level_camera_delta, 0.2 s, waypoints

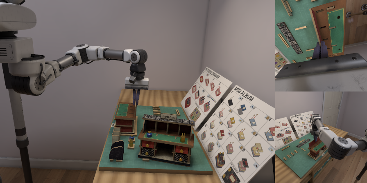R 3 357 995, -3 100 1, -100 -3 2, 3. Base. Camera 506, 1 29 96, 100 -3 0

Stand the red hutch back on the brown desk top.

R498504500500500497497 B500500500
